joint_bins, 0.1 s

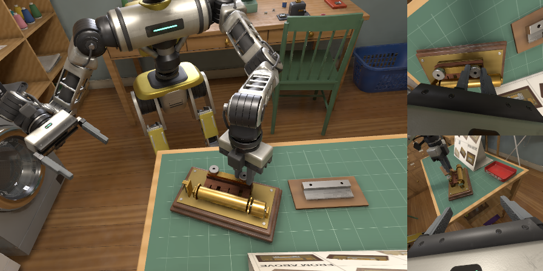R joints -5 38 34 127 -94 83 -30, 397 -303 978, 63 59 -50, 69 -73 0, 110. L joints 71 1 -52 55 -129 106 160, 557 40 896, 0 0 -100, 87 49 0, 23. Torso joints 368. Base. Camera 891 -141 1413, -69 19 -70, 35 93 -10

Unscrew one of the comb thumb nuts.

128 128 128 128 128 128 128 255 128 128 128 128 128 128 128 30 128 128 128 128
